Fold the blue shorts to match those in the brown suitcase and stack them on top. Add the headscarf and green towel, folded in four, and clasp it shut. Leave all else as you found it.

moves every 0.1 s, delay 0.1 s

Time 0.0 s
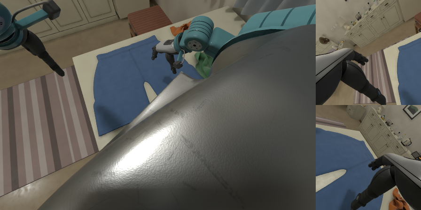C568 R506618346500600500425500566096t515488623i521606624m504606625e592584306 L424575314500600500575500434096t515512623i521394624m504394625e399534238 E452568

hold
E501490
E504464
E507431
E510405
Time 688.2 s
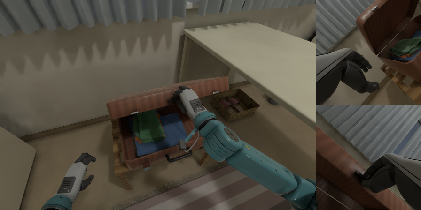C547 R519590340476563573481423560003t515539623i521557624m504558624e598601259 L439628291497587550505550413041t515482624i521425626m504425626e415603178 E486547

R501509496502500501500e503501490
R500506499
hold
hold
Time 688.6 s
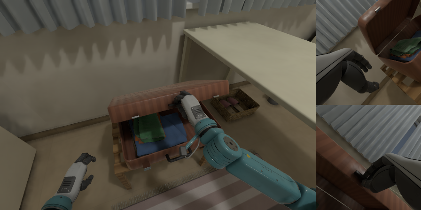C547 R519592338475562575482421559003t515539623i521557624m504558624e599601256 L439628291497587550505550413041t515482624i521425626m504425626e415603178 E486547

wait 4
R499506501501500500500
R500510500502500500500
R501514498503500500500
R501516496504500501500
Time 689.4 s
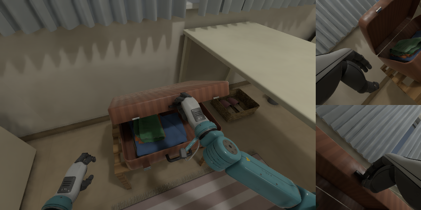C547 R519594338474559576482420557003t515539623i521557624m504558624e599602254 L439628291497587550505550413041t515482624i521425626m504425626e415603178 E486547

R502520494505500501500t503515495
R503523493505500502500
R504526492506501502500e492507470
R504528492507501502500e490506472
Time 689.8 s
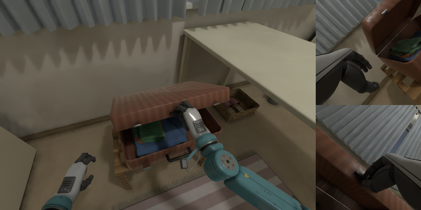C547 R521602333472551582485414548003t516539623i521557624m504558624e598605240 L439628291497587550505550413041t515482624i521425626m504425626e415603178 E486547

R503530492507501502500
R503531493507500502500
R503530493507500502500
R503529494507500502500
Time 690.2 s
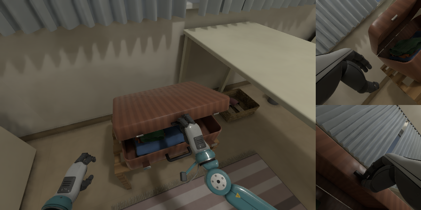C547 R523611328471542586488409540003t516539623i521557624m504558624e597606233 L439628291497587550505550413041t515482624i521425626m504425626e415603178 E486547

R503528495508500502500
R503528496508500502500
R502527497507501502500
R502525498507501502500
